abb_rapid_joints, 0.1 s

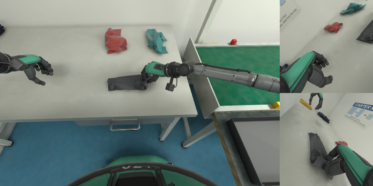R joints 66 48 -90 94 92 -17 -29, 515 -59 803, 16 26 -95, 50 81 31, 4, tips 14 35 125, 16 55 126, 5 53 126, -13 48 122, -27 49 109. L joints 94 89 -103 115 68 -41 25, 468 362 905, 0 0 -100, -98 18 0, 36, tips 15 -21 124, 21 -72 125, 4 -73 125, -12 -73 122, -28 -75 109. Torso joints 268. Base. Head -3 52. Camera 116 -4 1308, 54 -3 -84, -5 -100 1
T_ROB_R: MoveAbsJ [65.7,47.9,-89.5,93.8,92.3,-16.9,-28.7], vmax, fine, tool0;
T_ROB_R: g_MoveTo 3.7;
T_ROB_R: Set_thumb [13.9,35.1,124.7];
T_ROB_R: Set_index [16.4,54.9,125.5];
T_ROB_R: Set_middle [4.5,52.8,126.1];
T_ROB_R: Set_ring [-12.9,48.0,121.8];
T_ROB_R: Set_little [-27.2,48.9,109.1];
T_ROB_L: MoveAbsJ [93.9,89.4,-103.3,115.4,68.4,-41.4,24.6], vmax, fine, tool0;
T_ROB_L: g_MoveTo 36.4;
T_ROB_L: Set_thumb [14.9,-21.2,124.3];
T_ROB_L: Set_index [20.9,-72.3,125.4];
T_ROB_L: Set_middle [4.2,-72.7,125.0];
T_ROB_L: Set_ring [-12.2,-72.9,121.7];
T_ROB_L: Set_little [-27.7,-74.9,108.9];
Set_torso [267.7];
Set_base [0.0,0.0,0.0];
Set_head [-2.9,51.6];

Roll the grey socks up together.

T_ROB_R: MoveAbsJ [68.7,46.4,-90.8,93.3,89.7,-21.4,-24.6], vmax, fine, tool0;
T_ROB_R: g_MoveTo 0.0;
T_ROB_R: Set_thumb [18.8,70.1,108.6];
T_ROB_R: Set_index [19.7,35.6,117.3];
T_ROB_R: Set_middle [5.0,41.2,120.0];
T_ROB_R: Set_ring [-12.7,48.0,122.0];
T_ROB_R: Set_little [-27.1,48.8,109.1];
T_ROB_L: MoveAbsJ [93.9,89.3,-103.3,115.3,68.5,-41.4,24.5], vmax, fine, tool0;
T_ROB_L: g_MoveTo 36.8;
T_ROB_L: Set_thumb [15.2,-20.6,124.6];
T_ROB_L: Set_index [20.5,-72.7,125.4];
T_ROB_L: Set_middle [4.4,-72.1,125.0];
T_ROB_L: Set_ring [-12.0,-72.7,121.7];
T_ROB_L: Set_little [-27.7,-75.0,108.9];
Set_base [0.0,0.1,0.0];
Set_head [-3.0,51.6];
